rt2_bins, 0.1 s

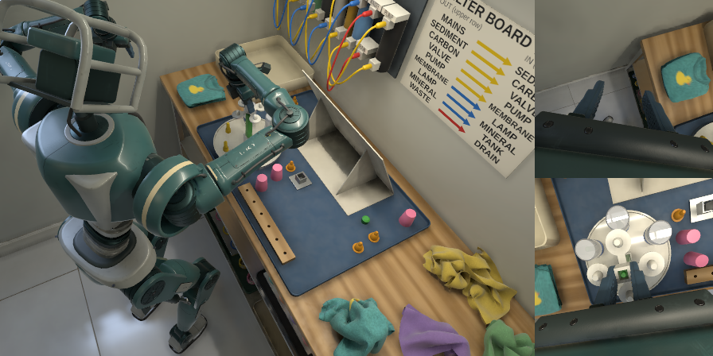R 509 -69 1039, 23 -12 -96, -43 -90 1, 20. L 398 391 1091, 35 24 -91, 57 -82 0, 59. Base. Camera -227 -614 1877, 51 31 -80, 58 -81 6

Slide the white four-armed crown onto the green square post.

0 129 128 126 128 128 128 232 128 128 128 128 128 128 118 128 128 128
